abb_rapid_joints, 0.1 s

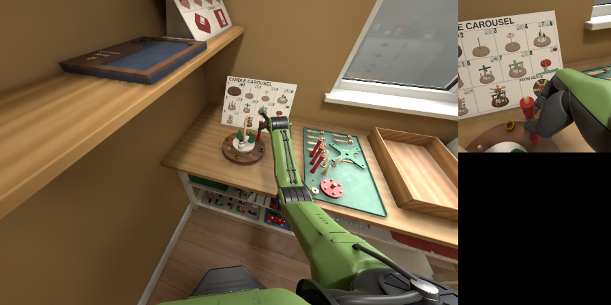R joints 42 9 71 -62 61, 756 -239 138, 48 39 -79, 64 -77 1, 4, tips 16 33 124, 16 59 126, 7 44 67, -10 41 59. Torso joints 668. Base. Camera 129 -8 642, 68 -6 -73, -9 -100 0
MoveAbsJ [41.6,9.0,70.8,-61.6,60.7], vmax, fine, tool0;
g_MoveTo 3.8;
Set_thumb [15.7,32.6,124.2];
Set_index [15.7,58.7,125.6];
Set_middle [6.9,44.1,66.6];
Set_ring [-10.0,41.4,59.5];
Set_torso [667.7];
Set_base [0.0,0.0,0.0];

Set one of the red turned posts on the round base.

MoveAbsJ [41.5,9.0,70.5,-61.3,60.7], vmax, fine, tool0;
g_MoveTo 0.0;
Set_thumb [15.8,38.8,122.5];
Set_index [16.7,52.0,123.6];
Set_middle [6.8,44.0,66.4];
Set_ring [-10.0,41.4,59.4];
